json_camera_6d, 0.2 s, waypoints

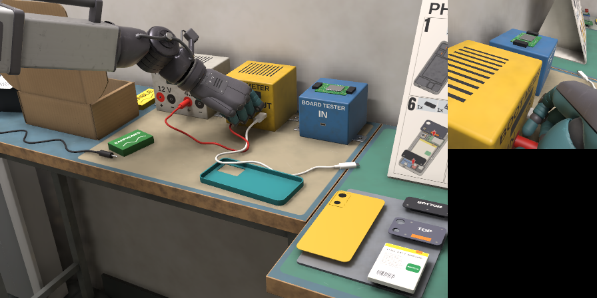R 40 -68 1157, 30 54 78, 88 15 -45, 0, tips 17 33 105, 18 62 104, 6 34 82, -9 31 77, -17 31 67. Base. Camera 505, -8 -88 -46
{"arm": {"position": [0.040, -0.068, 1.157], "rotation": [0.365, -0.824, 0.433, 0.880, 0.153, -0.450], "gripper": 0.000, "thumb": [0.017, 0.033, 0.105], "index": [0.018, 0.062, 0.104], "middle": [0.006, 0.034, 0.082], "ring": [-0.009, 0.031, 0.077], "little": [-0.017, 0.031, 0.067]}, "base": [0.000, 0.000, 0.000]}

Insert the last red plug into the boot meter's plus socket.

{"arm": {"position": [0.040, -0.068, 1.158], "rotation": [0.363, -0.824, 0.434, 0.881, 0.153, -0.447], "gripper": 0.005, "thumb": [0.017, 0.031, 0.104], "index": [0.018, 0.065, 0.105], "middle": [0.006, 0.036, 0.086], "ring": [-0.009, 0.031, 0.078], "little": [-0.018, 0.032, 0.071]}, "base": [0.000, 0.000, 0.000]}
